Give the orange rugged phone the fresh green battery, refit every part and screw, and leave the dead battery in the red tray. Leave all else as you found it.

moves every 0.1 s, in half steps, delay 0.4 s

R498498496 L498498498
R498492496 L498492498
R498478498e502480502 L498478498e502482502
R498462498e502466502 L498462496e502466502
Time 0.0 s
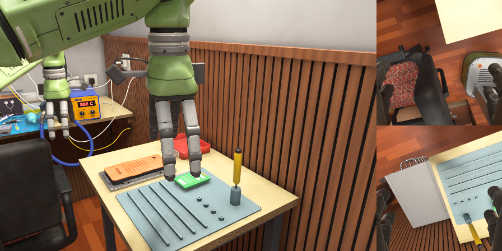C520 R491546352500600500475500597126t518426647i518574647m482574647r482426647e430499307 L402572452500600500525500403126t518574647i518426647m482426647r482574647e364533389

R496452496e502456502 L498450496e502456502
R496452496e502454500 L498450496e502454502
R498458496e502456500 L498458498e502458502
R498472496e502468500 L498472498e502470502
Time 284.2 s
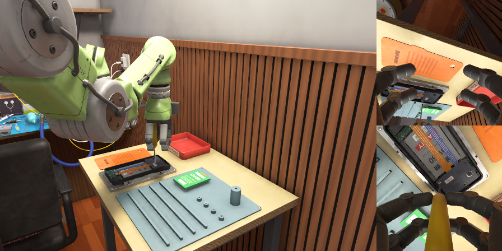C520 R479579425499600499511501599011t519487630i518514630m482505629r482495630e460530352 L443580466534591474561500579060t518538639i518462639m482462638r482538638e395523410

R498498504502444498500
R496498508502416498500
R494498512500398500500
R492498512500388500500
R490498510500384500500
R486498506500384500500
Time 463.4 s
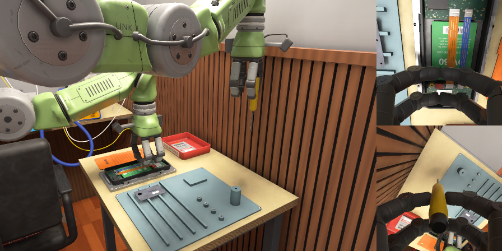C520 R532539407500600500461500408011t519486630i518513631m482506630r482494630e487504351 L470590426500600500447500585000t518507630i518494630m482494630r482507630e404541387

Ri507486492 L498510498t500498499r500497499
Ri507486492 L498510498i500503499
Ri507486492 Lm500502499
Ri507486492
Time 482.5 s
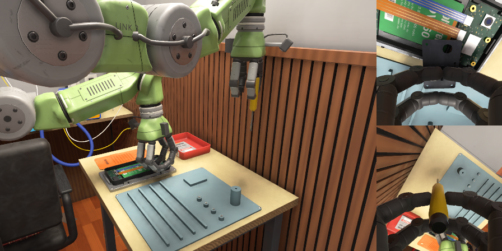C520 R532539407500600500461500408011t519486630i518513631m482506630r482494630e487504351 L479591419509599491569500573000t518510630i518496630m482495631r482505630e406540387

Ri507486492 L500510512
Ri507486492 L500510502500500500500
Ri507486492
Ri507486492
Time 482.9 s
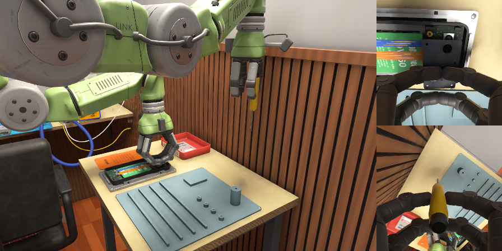C520 R532539407500600500461500408011t519486630i518513631m482506630r482494630e487504351 L478591428507599490585500553000t518510630i518496630m482495631r482505630e409538392

Ri507486492 L498498498
Ri507486492
Ri507486491
Ri507486491
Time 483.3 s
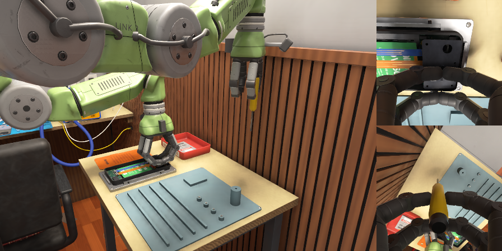C520 R532539407500600500461500408011t519486630i518513631m482506630r482494630e487504351 L478593430507599490585500553000t518510630i518496630m482495631r482505630e410538393

Ri507486492
Ri507486492
Ri507486492 L496502496504498492500
Ri507486492 L494506494508496486500
Ri507486492 L494506494508496486500
Ri507486492 L496502496
Ri507486491 L498502498502498498500
Ri507486491 L500504498
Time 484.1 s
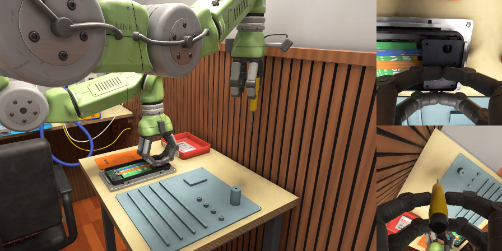C520 R532539407500600500461500408011t519486630i518513631m482506630r482494630e487504351 L478594430510599492584496554000t518510630i518496630m482495631r482505630e409539392

Ri507486492
Ri507486492
Ri507486492
Ri507486492
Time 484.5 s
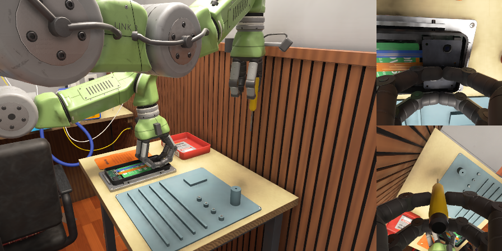C520 R532539407500600500461500408011t519486630i518513631m482506630r482494630e487504351 L477594429515599495583490555000t518510630i518496630m482495631r482505630e405541389

Ri507486492
Ri507486492
Ri507486491
Ri507486491
Ri507486492
Ri507486492 L498498500
Ri507486492 L498496500498500498500
Ri507486492
Ri507486492 L498500500
Ri507486492
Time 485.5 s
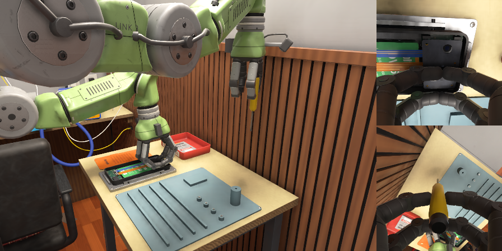C520 R532539407500600500461500408011t519486630i518513631m482506630r482494630e487504351 L478595429515599495583490555000t518510630i518496630m482495631r482505630e405541389

Ri507486491
Ri507486491
Ri507486492
Ri507486492
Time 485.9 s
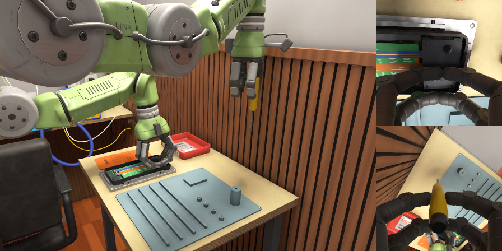C520 R532539407500600500461500408011t519486630i518513631m482506630r482494630e487504351 L477594430515599495583490555000t518510630i518496630m482495631r482505630e404541389

Ri507486492
Ri507486492
Ri507486492
Ri507486492
Ri507486491
Ri507486491 L500500496
Ri507486492
Ri507486492
Ri507486492
Ri507486492
Ri507486492
Ri507486491
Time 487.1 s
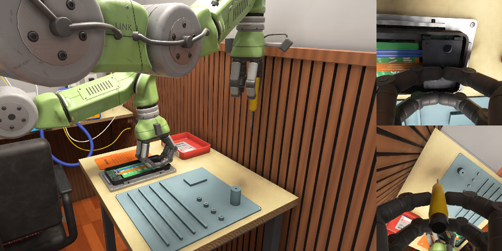C520 R532539407500600500461500408011t519486630i518513631m482506630r482494630e487504351 L478594429515599495583490555000t518510630i518496630m482495631r482505630e404541389

Ri507486491
Ri507486492
Ri507486492
Ri507486492 L498498498
Ri507486492
Ri507486492 L498498500
Ri507486492
Ri507486491
Ri507486491
Ri507486492
Ri507486492
Ri507486492
Ri507486492 L498500498
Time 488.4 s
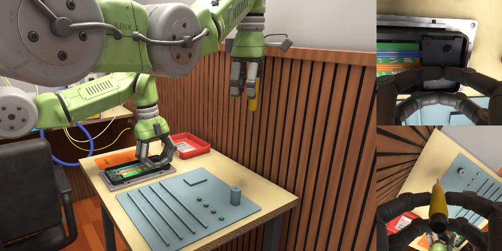C520 R532539407500600500461500408011t519486630i518513631m482506630r482494630e487504351 L477594429515599494583490555000t518510630i518496630m482495631r482505630e404541389

Ri507486492
Ri507486491
Ri507486491
Ri507486492 Li500510494
Ri507486492
Ri507486492
Ri507486492 L500498498
Ri507486492
Ri507486491 L500500500
Ri507486491
Ri507486492
Ri507486492
Ri507486492
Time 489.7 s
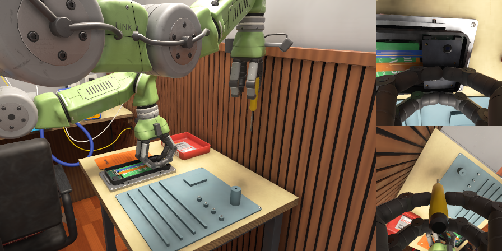C520 R532539407500600500461500408011t519486630i518513631m482506630r482494630e487504351 L477594429515599494583490555000t518510630i518496630m482495631r482505630e404541389

Ri507486492
Ri507486492
Ri507486491
Ri507486491
Ri507486492
Ri507486492
Ri507486492 Lt500493495i500508495m500511493r500489494
Ri507486492 Lt500497498i500504498m500505498r500495498
Ri507486492 Lt500501500i500499500m500500501r500500501
Ri507486491 Lm500499500r500501500
Ri507486491 Lt500502500i500498500m500499499r500502499
Ri507486492 Lt500503500i500497500m500498499r500502499
Ri507486492 Lt500503500i500496500m500498499
Ri507486492 Li500496501
Ri507486492 L498498498t500502501
Ri507486492 L500488494500496500500t500501500
Ri507486491 L504476488502490502500t500499500
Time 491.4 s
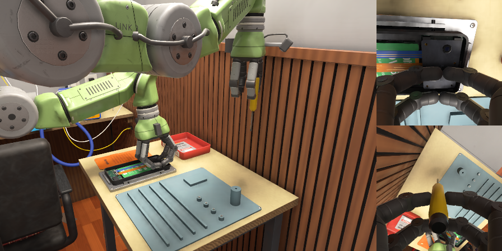C520 R532539407500600500461500408011t519486630i518513631m482506630r482494630e487504351 L477595429515599494583490555000t518512630i518495629m482492631r482508631e404541389

Ri507486491 L515478468502466504500t500497500i500497501m500498500r500502500
Ri507486492 L527488443504438508500
Ri507486492 L538496425504418512500r500502500
Ri507486492 L544498417502410514500t500499500
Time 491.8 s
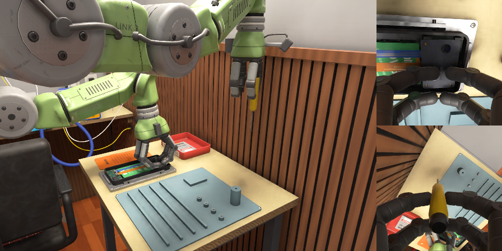C520 R532539407500600500461500408011t519486630i518513631m482506630r482494630e487504351 L477594429515599495582490556006t518514631i518492630m482491631r482508631e404541389

Ri507486492 L548500413498408514500
Ri507486492 L550498413496406512500
Ri507486491 L550498413494406510500
Ri507486491 L550498415492408510500
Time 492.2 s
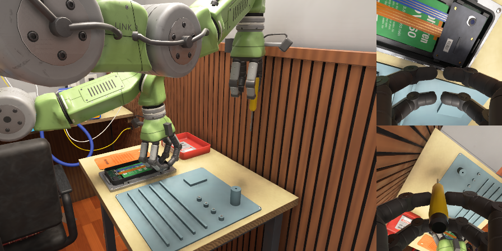C520 R532539407500600500461500408011t519486630i518513631m482506630r482494630e487504351 L483591419510599502555492583006t518512631i518490630m482489631r482510631e407541385

Ri507486492 L548498425492422508500
Ri507486492 L540498439494442504500
Ri507486492 L531500451494466502500
Ri507486492 L527500459496484500500
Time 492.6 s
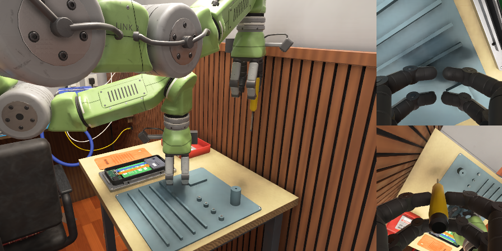C520 R532539407500600500461500408011t519486630i518513631m482506630r482494630e487504351 L493591401499600503490497599006t518511631i518489630m482489631r482511631e419538382

Ri507486492 L517504472
Ri507486491 L506512488
Ri507486491 L500510496
Ri507486492 L500502500
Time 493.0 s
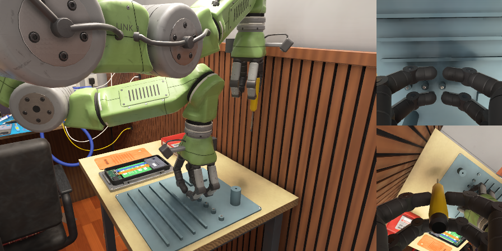C520 R533539407500600500461500408011t519486630i518513631m482506630r482494630e487504351 L502592387494600497449499586006t518511631i518489630m482489631r482511631e429533379

Ri507486492
Ri507486492
Ri507486492
Ri507486492
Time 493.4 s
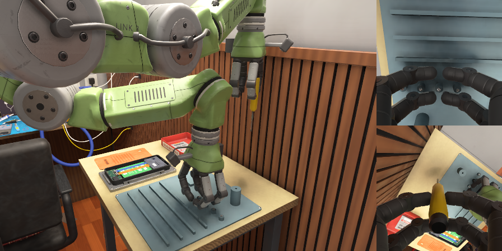C520 R532539407500600500461500408011t519486630i518513631m482506630r482494630e487504351 L505593383494600496447500585006t518511631i518489630m482489631r482511631e432532378

Ri507486491
Ri507486491
Ri507486492
Ri507486492
Ri507486492 L496502500
Ri507486492 L496510498
Ri507486492 L498516498
Ri507486491 L498514500
Ri507486491 L498508500
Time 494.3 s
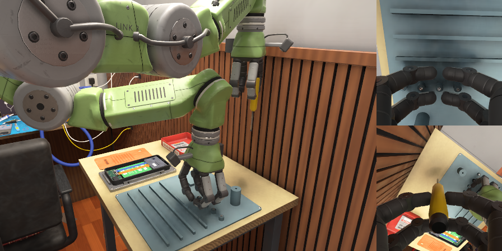C520 R532539407500600500461500408011t519486630i518513631m482506630r482494630e487504351 L505593383494600496447500585006t518511631i518489630m482489631r482511631e432532378

Ri507486492 L498502500
Ri507486492
Ri507486492
Ri507486492
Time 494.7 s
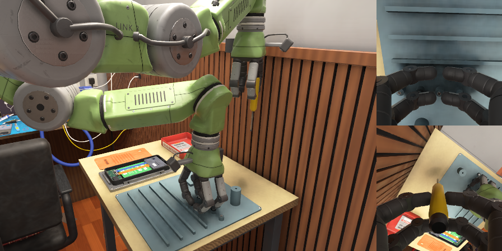C520 R532539407500600500461500408011t519486630i518513631m482506630r482494630e487504351 L505597383494600496447500585006t518511631i518489630m482489631r482511631e432532378

Ri507486491 Lt500495500i500504500m500505500r500495500
Ri507486491 Li500505500
Ri507486492 Lt500495500i500505500m500505500r500499500
Ri507486492 Lt500500499i500501499m500501499r500499499
Ri507486492 Lt500499498i500503497m500504497r500496497
Ri507486492 Lt500500499i500502498m500503498r500496498
Ri507486492 Lt500498499i500504498m500505497r500494497
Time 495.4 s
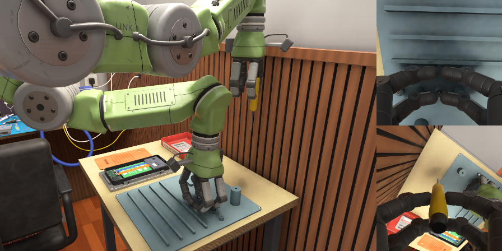C520 R532539407500600500461500408011t519486630i518513631m482506630r482494630e487504351 L505597383494600496447500585000t518507631i518492631m482492631r482508631e432533378

Ri507486491 Lt500499500i500502499m500503498r500496498
Ri507486491
Ri507486492
Ri507486492 L498494498
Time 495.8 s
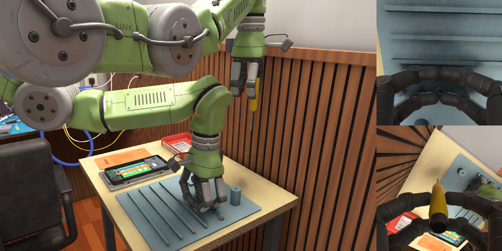C520 R532539407500600500461500408011t519486630i518513631m482506630r482494630e487504351 L505597383494600496447500585000t518507630i518494630m482493631r482508631e432533378

Ri507486492 L498486498
Ri507486492 L496474500
Ri507486491 L490470512
Ri507486491 L475474539
Ri507486492 L458482565
Ri507486492 L450490581
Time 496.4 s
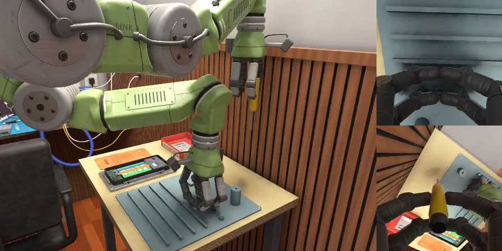C520 R532539407500600500461500408011t519486630i518513631m482506630r482494630e487504351 L505596383494600496447500585000t518507630i518494630m482493631r482508631e432532378

Ri507486492 L448496589
Ri507486492 L446498589
Ri507486491 L446498587
Ri507486491 L448496585
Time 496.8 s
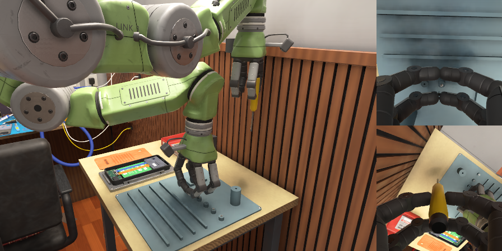C520 R533539407500600500461500408011t519486630i518513631m482506630r482494630e487504351 L499590393495600496447500585000t518507630i518494630m482492631r482508631e426535382

Ri507486492 L452498577
Ri507486492 L460500563
Ri507486492 L471500549
Ri507486492 L475502539
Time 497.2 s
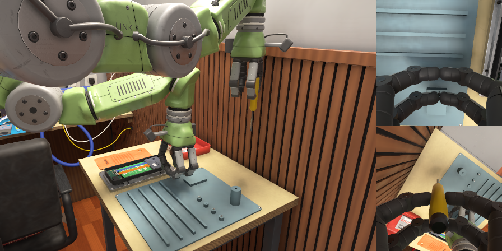C520 R532539407500600500461500408011t519486630i518513631m482506630r482494630e487504351 L490590410495600496447501585000t518507630i518494630m482492631r482508631e420536387

Ri507486492 L481506530
Ri507486491 L490510514
Ri507486491 L496510504
Ri507486492
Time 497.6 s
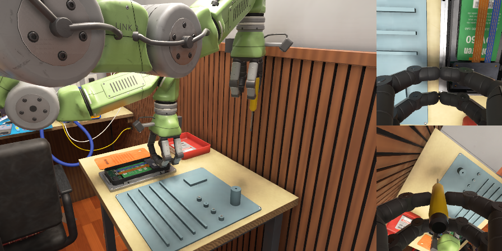C520 R532539407500600500461500408011t519486630i518513631m482506630r482494630e487504351 L481590424494600496447501585000t518507630i518494630m482492631r482508631e416537391

Ri507486492 L498502498
Ri507486492
Ri507486492
Ri507486491
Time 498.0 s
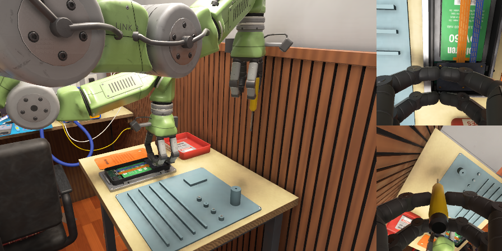C520 R532539407500600500461500408011t519486630i518513631m482506630r482494630e487504351 L479592428494600496447500585000t518507630i518494630m482492631r482508631e415537393

Ri507486491
Ri507486492
Ri507486492
Ri507486492
Ri507486492
Ri507486491
Ri507486491 L494502498
Ri507486492 L492504498
Ri507486492
Ri507486492
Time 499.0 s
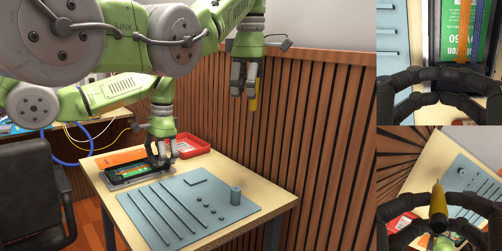C520 R532539407500600500461500408011t519486630i518513631m482506630r482494630e487504351 L479592428494600496447500585000t518507630i518494630m482492631r482508631e415538392

Ri507486492
Ri507486491
Ri507486491 L500500498
Ri507486492
Ri507486492 L500500498
Ri507486492
Ri507486492 L500500498
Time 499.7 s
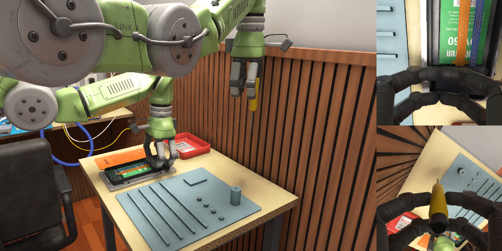C520 R532539407500600500461500408011t519486630i518513631m482506630r482494630e487504351 L478593428494600496447500585000t518507630i518494630m482492631r482508631e414538392

Ri507486491
Ri507486491
Ri507486492 L498500500
Ri507486492
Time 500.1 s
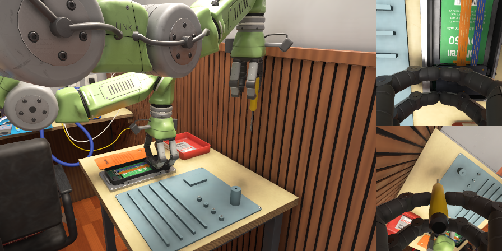C520 R532539407500600500461500408011t519486630i518513631m482506630r482494630e487504351 L478594428494600496447500585000t518507630i518494630m482492631r482508631e415538392

Ri507486492
Ri507486492
Ri507486491
Ri507486491
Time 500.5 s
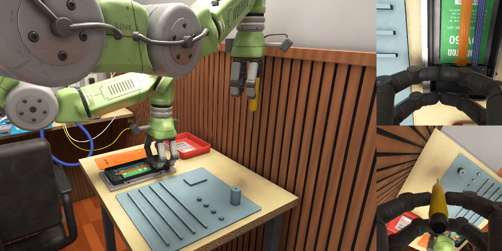C520 R532539407500600500461500408011t519486630i518513631m482506630r482494630e487504351 L478594428494600496447500585000t518507630i518494630m482492630r482508631e415538392

Ri507486492
Ri507486492
Ri507486492
Ri507486492
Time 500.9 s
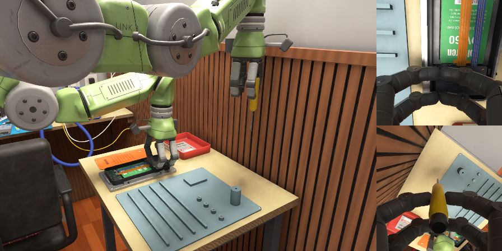C520 R532539407500600500461500408011t519486630i518513631m482506630r482494630e487504351 L478594428494600496447500585000t518507630i518494630m482492630r482508631e415538392

Ri507486491 L498500498
Ri507486491
Ri507486492 L498502498
Ri507486492
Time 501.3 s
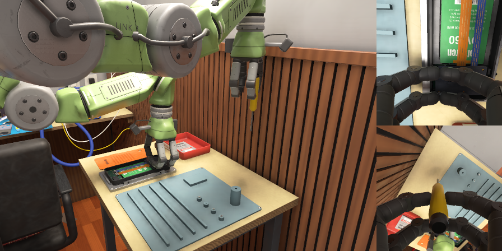C520 R532539407500600500461500408011t519486630i518513631m482506630r482494630e487504351 L478594428494600496447500585000t518507630i518494630m482492630r482508631e415538392

Ri507486492
Ri507486492
Ri507486491
Ri507486491 L498500498
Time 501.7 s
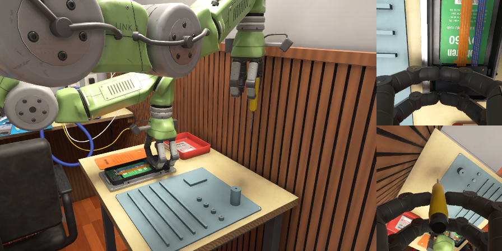C520 R532539407500600500461500408011t519486630i518513631m482506630r482494630e487504351 L478594428494600496447500585000t518507630i518494630m482492630r482508630e415538392

Ri507486492
Ri507486492
Ri507486492
Ri507486492
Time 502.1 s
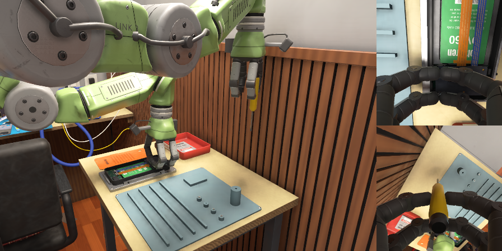C520 R532539407500600500461500408011t519486630i518513631m482506630r482494630e487504351 L478594428494600496447500585000t518507630i518494630m482492630r482508630e415538392

Ri507486491 L498496498
Ri507486491 L498492498
Ri507486492 L500490500
Ri507486492 L500492498
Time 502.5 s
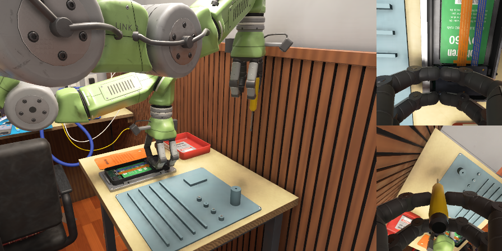C520 R532539407500600500461500408011t519486630i518513631m482506630r482494630e487504351 L478594428494600496447500585000t518507630i518494630m482492630r482508630e415538392

Ri507486492
Ri507486492 L498498498
Ri507486491
Ri507486491
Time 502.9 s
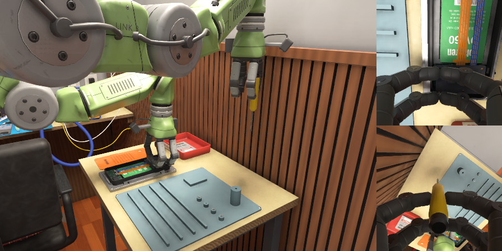C520 R532539407500600500461500408011t519486630i518513631m482506630r482494630e487504351 L478593428494600496447500585000t518507630i518494630m482492630r482508630e415538392

Ri507486492
Ri507486492
Ri507486492
Ri507486492
Ri507486491
Ri507486491
Ri507486492 L498500500
Ri507486492 L498502500
Ri507486492 L496504498
Ri507486492
Ri507486491
Ri507486491
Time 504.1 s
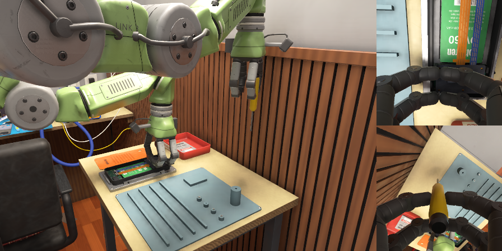C520 R532539407500600500461500408011t519486630i518513631m482506630r482494630e487504351 L478593428494600496447500585000t518507630i518494630m482492630r482508630e415538392

Ri507486492
Ri507486492 L500500500
Ri507486492
Ri507486492 L500500500
Ri507486491
Ri507486491 L500500498
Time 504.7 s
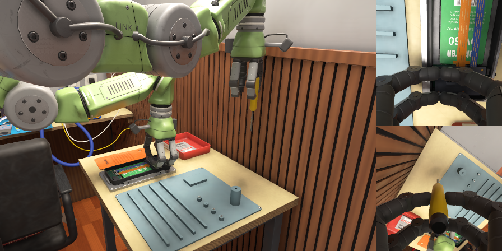C520 R532539407500600500461500408011t519486630i518513631m482506630r482494630e487504351 L478594428494600496447500585000t518507630i518494630m482492630r482508630e414538392

Ri507486492
Ri507486492
Ri507486492
Ri507486492
Ri507486491
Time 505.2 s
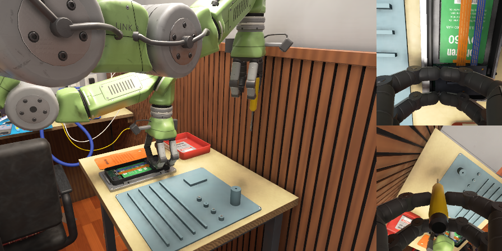C520 R532539407500600500461500408011t519486630i518513631m482506630r482494630e487504351 L478594428494600496447500585000t518507630i518494630m482492630r482508630e415538392

Ri507486491
Ri507486492
Ri507486492
Ri507486492
Ri507486492 L498498500
Ri507486491 L498496500
Ri507486491 L498494500
Ri507486492 L498492498
Ri507486492
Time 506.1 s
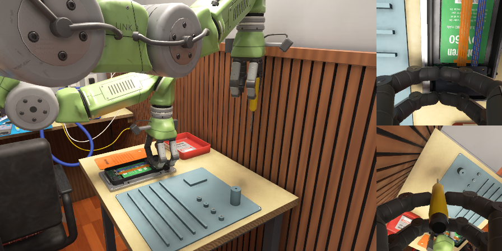C520 R532539407500600500461500408011t519486630i518513631m482506630r482494630e487504351 L479594428494600496447500585000t518507630i518494630m482492630r482508630e415538392

Ri507486492 L500496498
Ri507486492
Ri507486491 L498498498
Ri507486491
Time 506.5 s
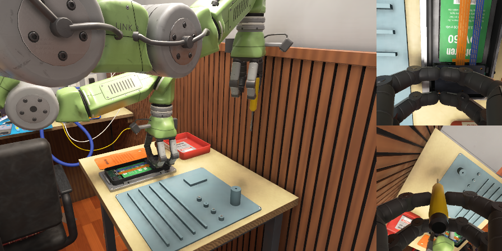C520 R532539407500600500461500408011t519486630i518513631m482506630r482494630e487504351 L478593428494600496447500585000t518507630i518494630m482492630r482508630e415538392

Ri507486492
Ri507486492
Ri507486492
Ri507486492
Ri507486491
Ri507486491
Ri507486492
Ri507486492 L498502498
Ri507486492
Ri507486492
Ri507486491
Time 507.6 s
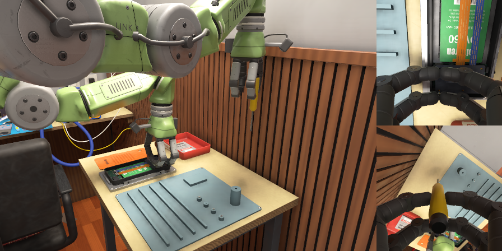C520 R532539407500600500461500408011t519486630i518513631m482506630r482494630e487504351 L478593428494600496447500585000t518507630i518494630m482492630r482508630e415538392

Ri507486491 L498500498
Ri507486492
Ri507486492 L500500500
Ri507486492 L500500500
Ri507486492
